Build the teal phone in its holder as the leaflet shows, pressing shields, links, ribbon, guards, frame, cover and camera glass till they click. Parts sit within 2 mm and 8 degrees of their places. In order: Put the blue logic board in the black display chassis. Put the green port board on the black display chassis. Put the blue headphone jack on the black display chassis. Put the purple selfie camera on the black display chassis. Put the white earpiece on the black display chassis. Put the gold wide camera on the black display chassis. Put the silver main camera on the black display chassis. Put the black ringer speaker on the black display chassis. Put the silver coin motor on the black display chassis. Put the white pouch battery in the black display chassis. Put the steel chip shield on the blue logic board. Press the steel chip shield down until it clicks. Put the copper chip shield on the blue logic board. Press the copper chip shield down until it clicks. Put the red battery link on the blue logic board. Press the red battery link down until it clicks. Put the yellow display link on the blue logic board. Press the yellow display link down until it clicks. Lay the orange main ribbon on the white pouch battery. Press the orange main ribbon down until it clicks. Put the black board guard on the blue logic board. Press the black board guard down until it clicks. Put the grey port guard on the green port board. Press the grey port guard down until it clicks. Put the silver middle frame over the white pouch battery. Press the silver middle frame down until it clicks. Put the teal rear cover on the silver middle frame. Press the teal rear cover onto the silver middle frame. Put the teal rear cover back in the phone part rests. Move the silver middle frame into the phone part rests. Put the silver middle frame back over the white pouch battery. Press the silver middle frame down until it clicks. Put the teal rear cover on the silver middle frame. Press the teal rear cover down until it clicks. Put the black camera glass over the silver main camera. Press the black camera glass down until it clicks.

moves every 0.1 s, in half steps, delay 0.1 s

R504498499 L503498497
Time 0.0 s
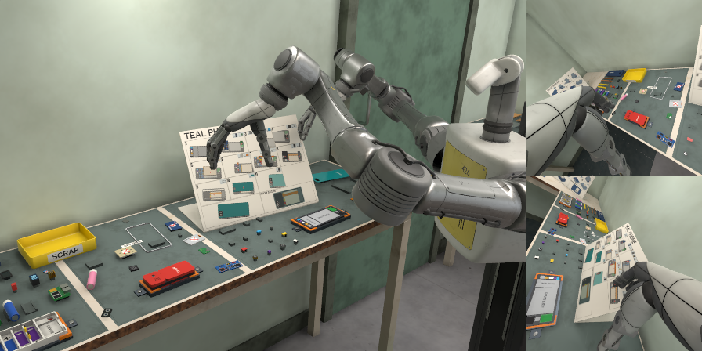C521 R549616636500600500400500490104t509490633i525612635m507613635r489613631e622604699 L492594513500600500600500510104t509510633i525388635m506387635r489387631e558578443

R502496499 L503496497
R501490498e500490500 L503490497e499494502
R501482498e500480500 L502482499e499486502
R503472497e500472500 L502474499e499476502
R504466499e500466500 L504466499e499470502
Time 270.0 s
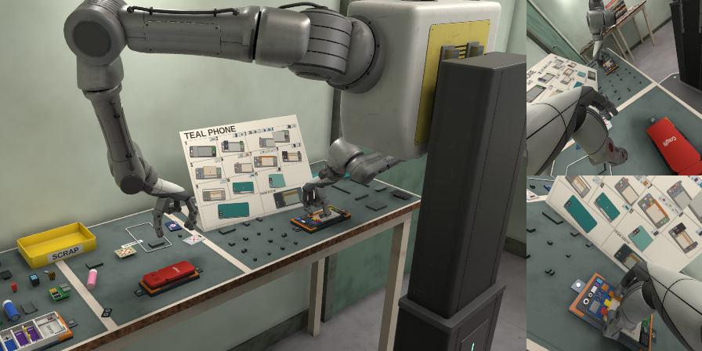C521 R544666593509599488436515576015t516529622i517575624m507547580r489543571e638601613 L448648534500600500423500436063t512489634i525409635m506410635r489457572e431521481

R510510497i499506502
R508502498499500496500i499504502
R508492498
R506486498499500498500i499502502
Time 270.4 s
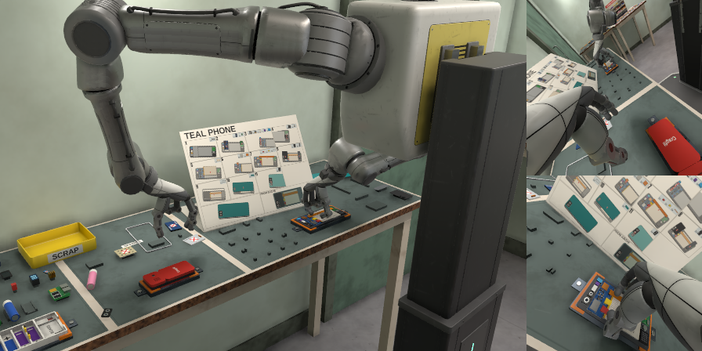C521 R545665593510599488437516576017t516529622i517577625m507547580r489543571e638601613 L448648534500600500423500436063t512489634i525409635m506410635r489457572e431521481

R504482501502500501500i499500501
R507480508506500505500i501495499
R512478517508500506500i501494498
R519482536511500507500i501495498e527478515
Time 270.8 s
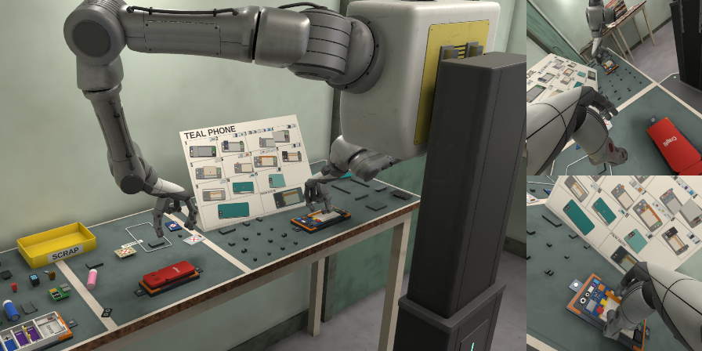C521 R546661595507599491436512576015t516529622i517575625m507547580r489543571e640599614 L449648534500600500423500436063t512489634i525409635m506410635r489457572e431521480

R525488549512500511500e537470518
R524494545511500509500
R518496532508500506500
R510496520506500505500
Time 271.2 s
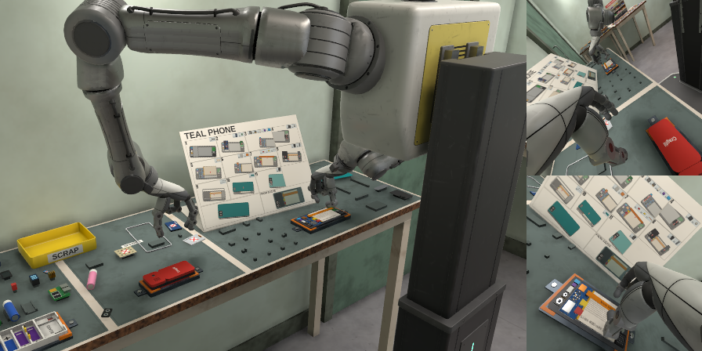C521 R550660604502600498436502577014t516529622i518573624m507547580r489543571e647594617 L449648534500600500423500436063t512489634i525409635m506410635r489457572e431521480

R507498510
hold
hold
hold
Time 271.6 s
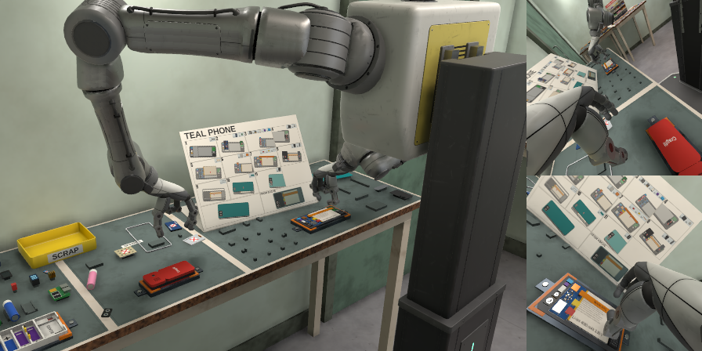C521 R551660605501600500436501577014t516529622i518573624m507547580r489543571e649594617 L449648534500600500423500436063t512489634i525409635m506410635r489457572e431521480

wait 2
R504496501501504504500t500503500i500496500
R507494502500508506500t500505499i501494498
R514492504501512510500t502519494i504481491m500500497r500500497
R516492504502514514500t500501500i500499500m500500501r500500501
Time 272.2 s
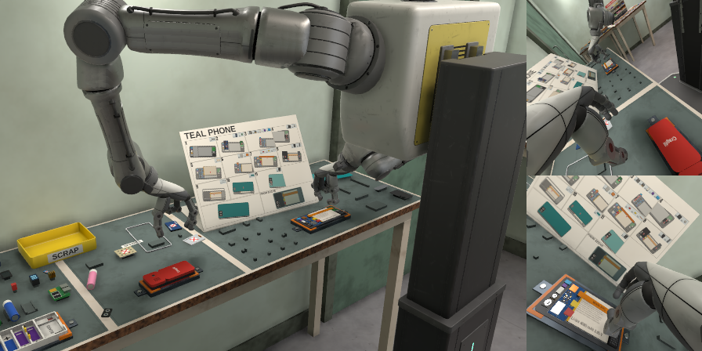C521 R552659606497600500440498580004t517536621i519565621m507547579r489543571e651594615 L449648534500600500423500436063t512489634i525409635m506410635r489457572e431521480

R514492504502512512500m500500501r500500501
R509494501500508508500
R505496503499506504500t499497501
hold
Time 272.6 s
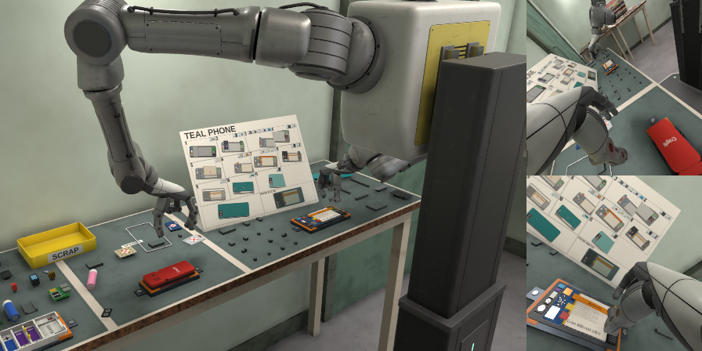C521 R553658606490600501445494584008t517533622i518568624m507547580r489543572e655594612 L449648534500600500423500436063t512489634i525409635m506410635r489457572e431521480

R504498501501502502500
hold
hold
hold
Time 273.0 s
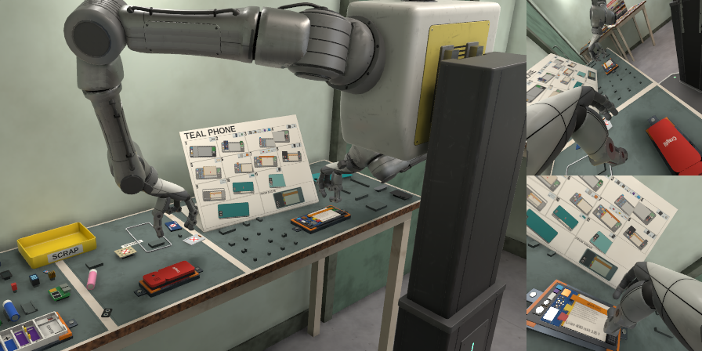C521 R554658607490599501446494584008t517533622i518568624m507547580r489543572e656594612 L449648534500600500423500436063t512489634i525409635m506410635r489457572e431521480

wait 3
R494510494
R486522488501498502500
R478534482e474522489
R476540482e471524488
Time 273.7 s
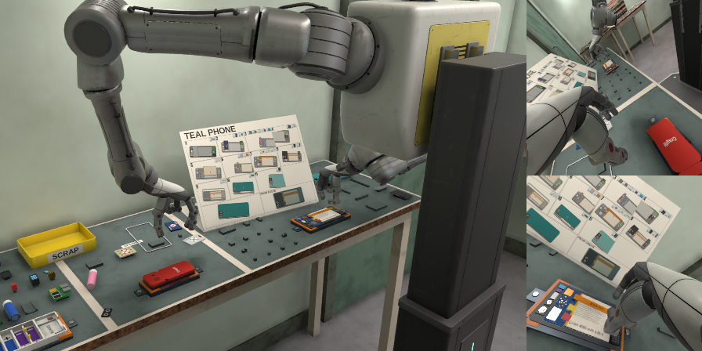C521 R551662605489599501446493584008t517533622i518568624m507547580r489543572e653597610 L449648534500600500423500436063t512489634i525409635m506410635r489457572e431521480

R484536488e478520488
R496526495e491512492
R502514499
R502506499
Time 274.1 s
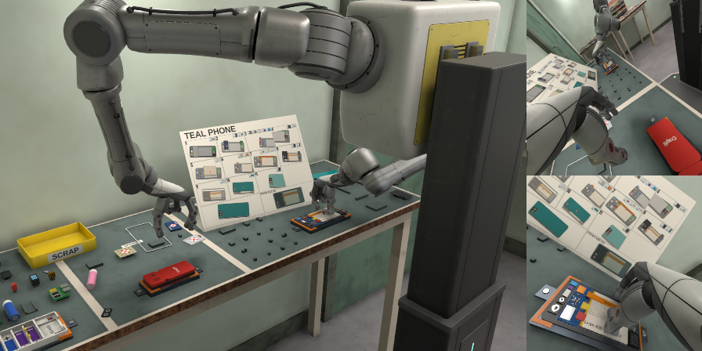C521 R548667603489599501446493584008t517533622i518568624m507547580r489543572e650600608 L448648534500600500423500436063t512489634i525409635m506410635r489457572e431521480

R502504499
Rt500499501
hold
hold
Rt500499502
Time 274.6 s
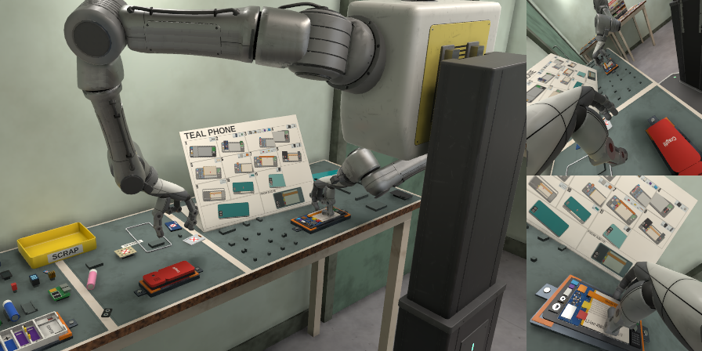C521 R548667603489599501446493584007t517534622i518568624m507547580r489543572e650600608 L449648534500600500423500436063t512489634i525409635m506410635r489457572e431521481

R504504501
Rt500498502
R505504503t500501501i500497500
Rt501504501i501495500
Ri501495500
Ri501495500
Rt500504500i500495500
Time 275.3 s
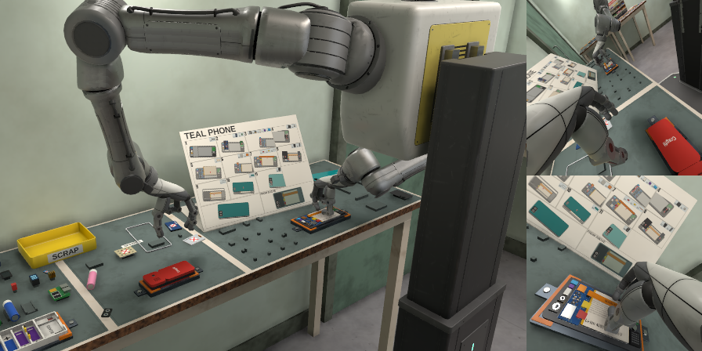C521 R548667603489599501446493584002t517537622i519564624m507547580r489543572e650600608 L449648534500600500423500436063t512489634i525409635m506410635r489457572e431521481

Rt501504500i500495500
Ri500495500
R504504499500500500500t501504500i501495500
R504504499t500499500i500499500
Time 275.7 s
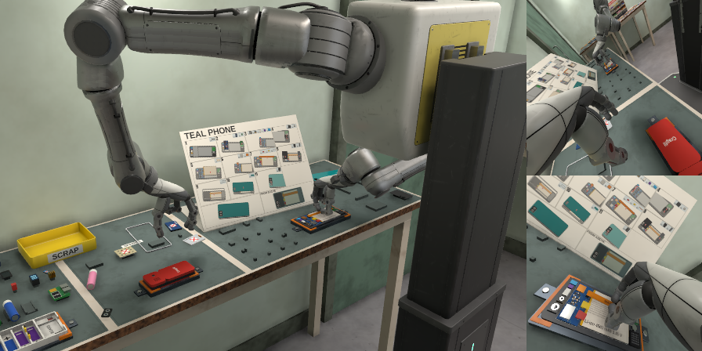C521 R548667604489599501446493584000t518540622i519559624m507547580r489543572e650600608 L449648534500600500423500436063t512489634i525409635m506410635r489457572e431521481

Rt500503499i500497498m500500498r500500498
Rt500504499m500500496r500500497
R504500499r500500497
R504496499m500500497r500500497
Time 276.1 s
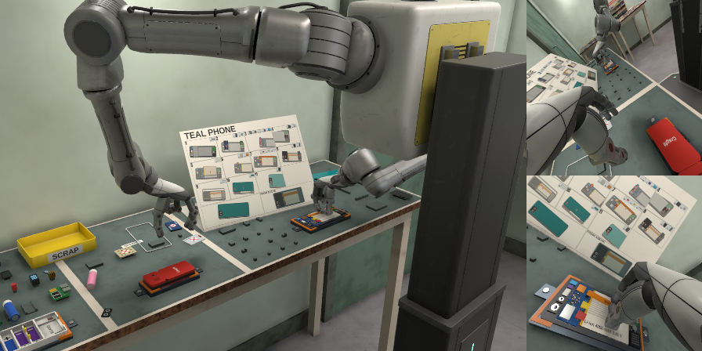C521 R548667603489599501446493584000t518541622i519559623m507547577r489544569e650600608 L449648534500600500423500436063t512489634i525409635m506410635r489457572e431521480

R502488501m500500497r500500497
R502484501498500501500
R502486499494498500500t500503499m500500497r500501498
R502490499492496500500
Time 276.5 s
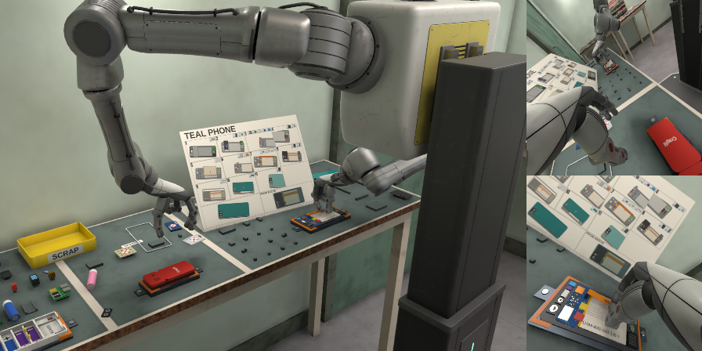C521 R549665604489599500445494584000t518541622i519559623m507547574r489544566e651599609 L449648534500600500423500436063t512489634i525409635m506410635r489457572e431521480

R502494499494496500500
R502496499496498499500
hold
R502498499498498501500
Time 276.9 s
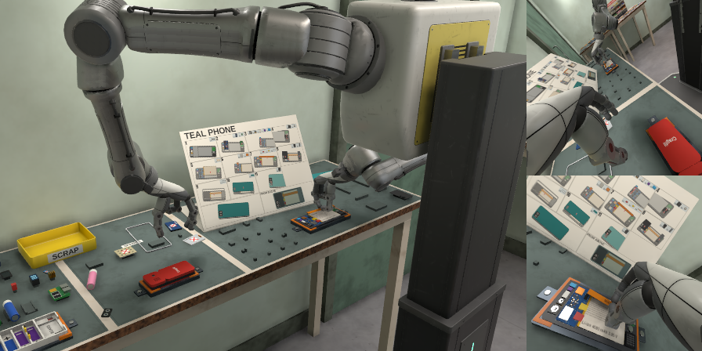C521 R549664603489599495444498583000t518541622i519559623m507547573r489545565e652598611 L449648534500600500423500436063t512489634i525409635m506410635r489457572e431521480

hold
hold
hold
hold
hold
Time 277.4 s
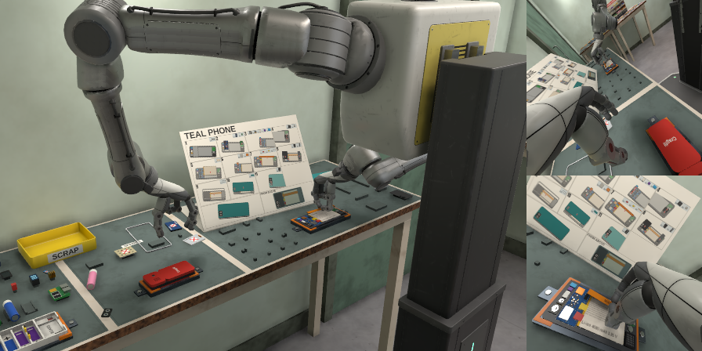C521 R549665603489599495443498582000t518541622i519559623m507547573r489545565e652597611 L449648534500600500423500436063t512489634i525409635m506410635r489457572e431521480

R500502500500492500500
R500506500501482502500
R500508500e500486515
R502508499501494502500
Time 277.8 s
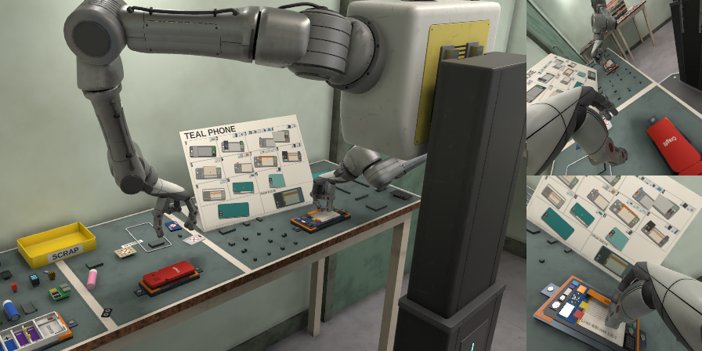C521 R548666603489599494437498577000t518541622i519559623m507547573r489545565e652595613 L449648534500600500423500436063t512489634i525409635m506410635r489457572e431521480

R502508499
R504506499
R502502499500500500500
R502500499
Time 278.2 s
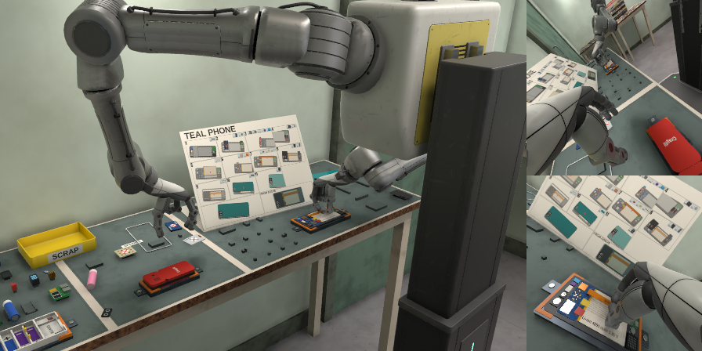C521 R549667603489599494436497577000t518541622i519559623m507547573r489545565e652595613 L449648534500600500423500436063t512489634i525409635m506410635r489457572e431521480

hold
Rr500500499
Rt500500499i500500499m500500502r500500501
Rt499495500i499506500m500499504r500499504
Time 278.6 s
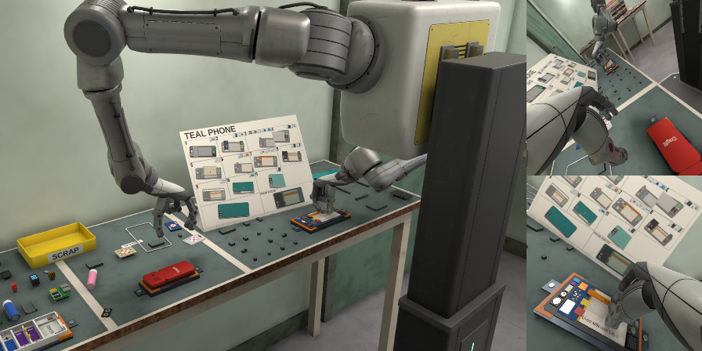C521 R549667603489599494436497577000t518541622i519559623m507547573r489545565e652595613 L449648534500600500423500436063t512489634i525409635m506410635r489457572e431521480

Rt499492500i499509500m500498505r500499506
Rt499491501i499509501m500499504r500499505
hold
Rt500498500m500501502
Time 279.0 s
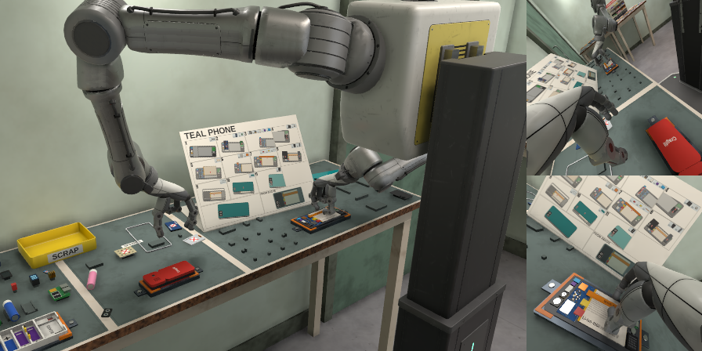C521 R549667603489599494436497577008t517533622i518568624m507546578r489543571e652595613 L449648534500600500423500436063t512489634i525409635m506410635r489457572e431521480

Rm499501502
hold
R502494499
R502488499
R502486499
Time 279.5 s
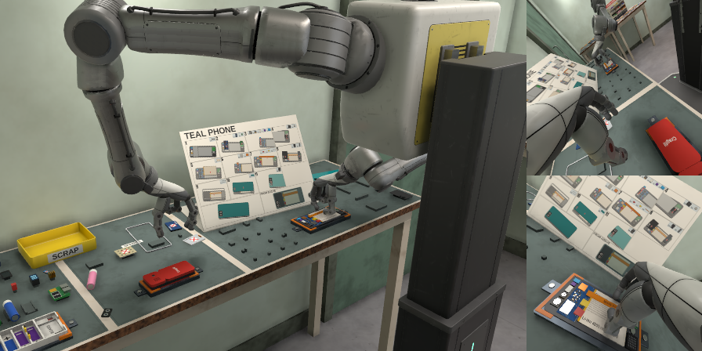C521 R549666603489599494436497577009t517533622i518569624m506547580r489543571e652595613 L449648534500600500423500436063t512489634i525409635m506410635r489457572e431521480

R504486499499500498500t500498500i500502500
R516490504497500490500t499497500i499503500
R530492508495500485500
R539494511494500479500
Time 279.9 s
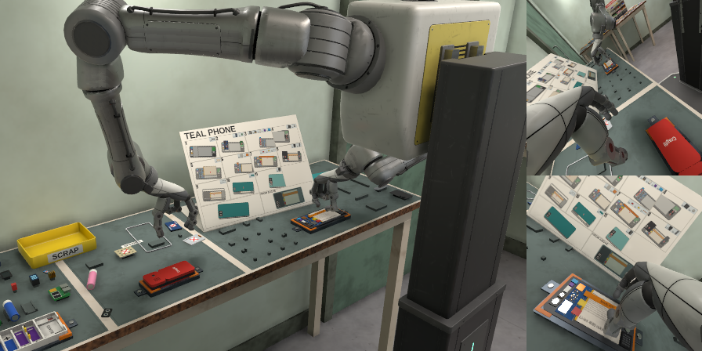C521 R552664604494600492436502577012t516530622i518571624m506547580r489543571e653593615 L449648534500600500423500436063t512489634i525409635m506410635r489457572e431521480

R539492511494498479500
R533494511494500481500e494472527
R528496508495500485500e492478523
R518496505498500488500
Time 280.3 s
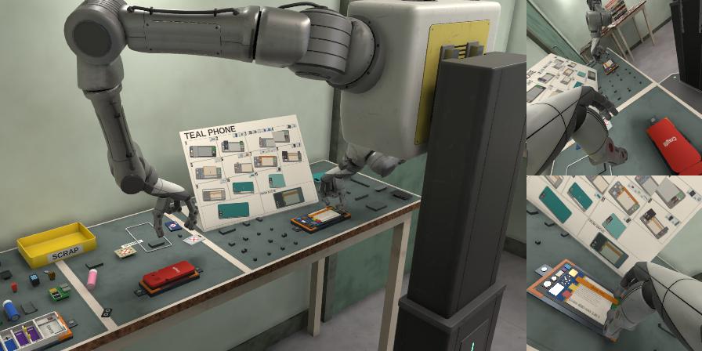C521 R559663606507599488437514577013t516530622i518572624m506547580r489543571e653587620 L449648534500600500423500436063t512489634i525409635m506410635r489457572e431521480

R513498502
R506496500499500498500
R504498499
hold
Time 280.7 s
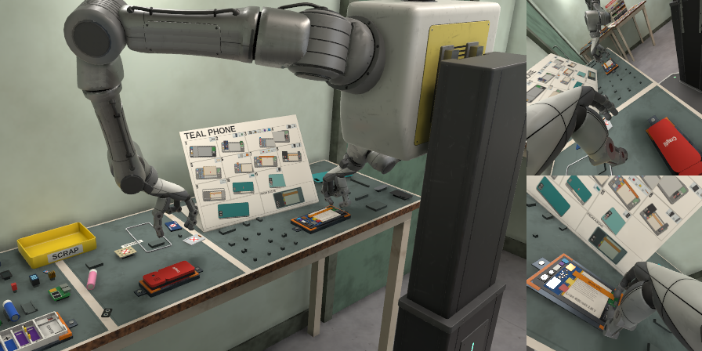C521 R561663607510599487438516576013t516530622i518572624m506547580r489543571e653586621 L449648534500600500423500436063t512489634i525409635m506410635r489457572e431521480

hold
R469502474
R439502450499498498500
R422502436e411558483
R427502439e413548483
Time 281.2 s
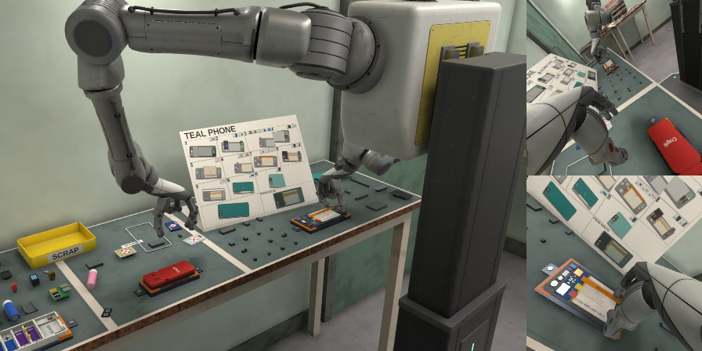C521 R553664600511599487437517576013t516530622i518572624m506547580r489543571e643594619 L449648534500600500423500436063t512489634i525409635m506410635r489457572e431521480

R452502460
R484502482
R501504498
R504506501
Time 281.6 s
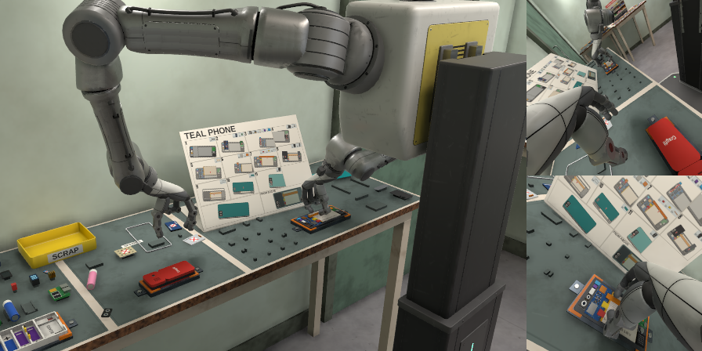C521 R544664594511599487437517576013t516530622i518572624m506547580r489543571e635598616 L448648534500600500423500436063t512489634i525409635m506410635r489457572e431521480

R502508501
R502506499
R502506499
R502506499
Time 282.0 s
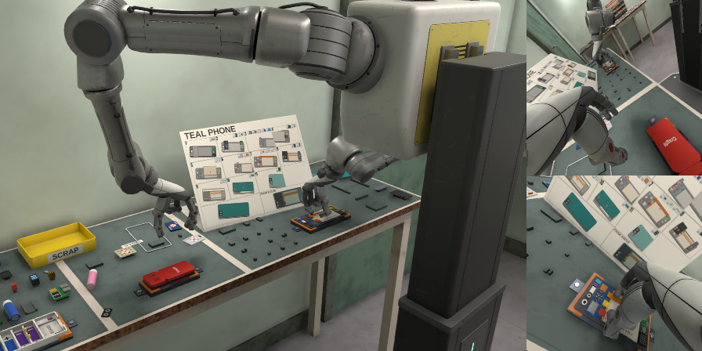C521 R544666594511599487437517576013t516530622i518572624m506547580r489543571e636599616 L449648534500600500423500436063t512489634i525409635m506410635r489457572e431521480

R502508499
R504510499
R504516499
R504524499 L502498499
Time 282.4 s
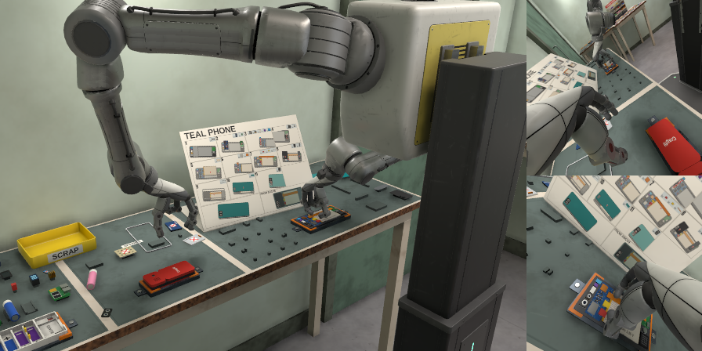C521 R544667594510599488437516576012t516530622i518569621m506547580r489543571e636599616 L449648534500600500423500436063t512489634i525409635m506410635r489457572e431521480

R505530496i499504503
R506532494i499506505
R508530493i498508507
Rt500501500i498508507
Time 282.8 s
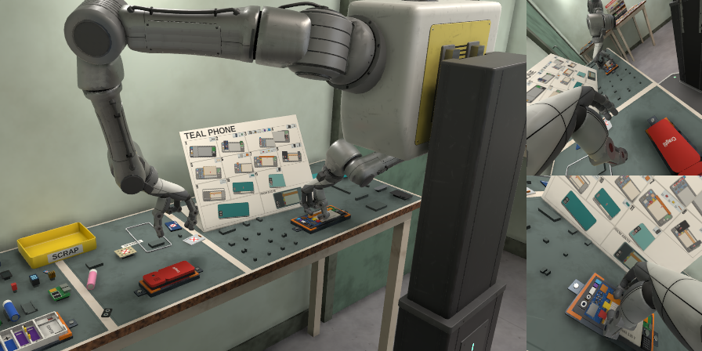C521 R543668595509599488437515576011t516529622i519566618m506546580r489543571e636600615 L449648534500600500423500436063t512489634i525409635m506410635r489457572e431521481

Rt500508499i499501504m500501498r500500498
Rt501514497i500496502m501500496r500500497
Rt501517496i501493501r500500497
R510522491t501512498i500496502m500500497r500500497
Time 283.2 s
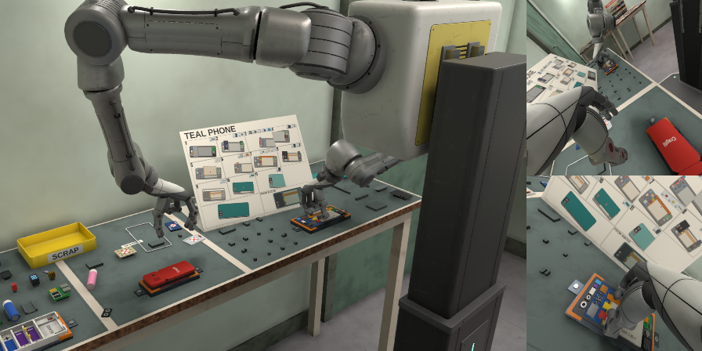C521 R543669595509599488437515576004t517534620i520561617m507547576r489543569e636600615 L449648534500600500423500436063t512489634i525409635m506410635r489457572e431521481

R508506493t500508500i499501504m500500497r500500497
R506498494t500504500i499504505m500500497r500500497
R503496497t498492502i497515507m500500503r500500505e494496506
R503496497t498489502i497517507
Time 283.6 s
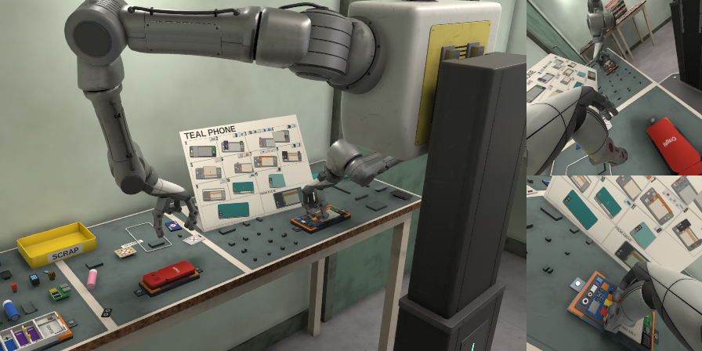C521 R544668594510599487437517576000t518538620i520560619m507547573r489543566e636600615 L449648534500600500423500436063t512489634i525409635m506410635r489457572e431521480

Rt499492502i497518507
Ri497515505m500500502
Rt500501500i497514505m500500502
Rm500500502
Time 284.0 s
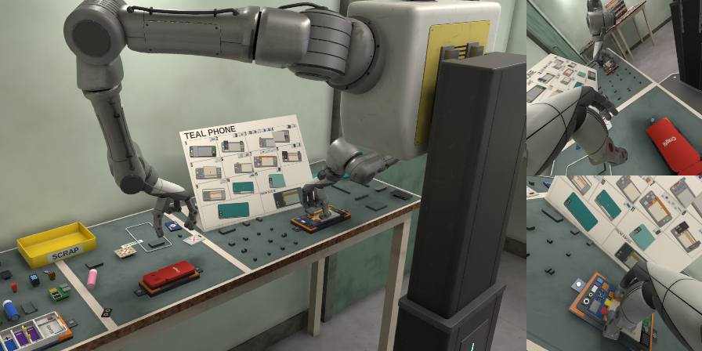C521 R544667593510599487437516576013t516529622i518570622m507547578r489543572e636599616 L449648534500600500423500436063t512489634i525409635m506410635r489457572e431521480

R501500502500500500500i498513505m500501502
hold
Ri498512504
Ri498509503
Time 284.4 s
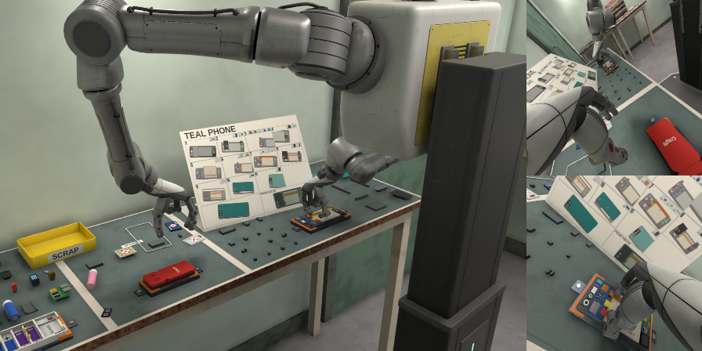C521 R544666593510599488437516576015t516530622i517574624m507547580r489543572e636599616 L449648534500600500423500436063t512489634i525409635m506410635r489457572e431521480

hold
Ri498508503
R506508500i499507503
R511510496i499506503
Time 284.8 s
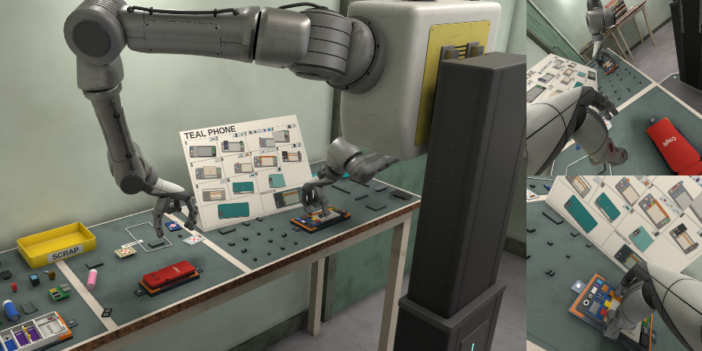C521 R544666593510599488437516576015t516530622i517575624m507547580r489543572e636599616 L449648534500600500423500436063t512489634i525409635m506410635r489457572e431521480

R515514493i499506502
R513514494499500496500i499504502
R511510496
R510500497i499502503
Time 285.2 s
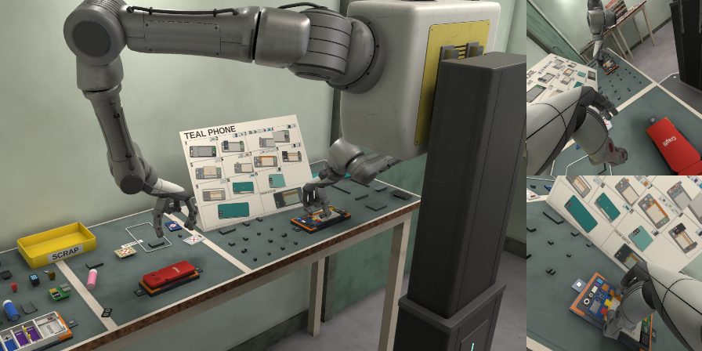C521 R544666593510599488437515576016t516530622i517576624m507547580r489543572e636599615 L449648534500600500423500436063t512489634i525409635m506410635r489457572e431521480

R508492498i499501502
R506486498500500500500i500500501
R507482502503500503500i500498500
R509478510506500505500i501496498
